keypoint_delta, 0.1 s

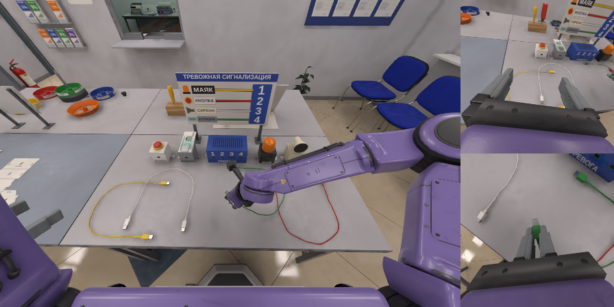R 6 530 256, -31 90 31, 69 0 72, 15. L -472 376 139, 18 43 89, 98 1 -20, 94. Base. Head 0 49. Camera 1457, 0 75 66, 100 0 0

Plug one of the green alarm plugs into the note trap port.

R490480505521500524505500498 L500500500 B500500500 E500500
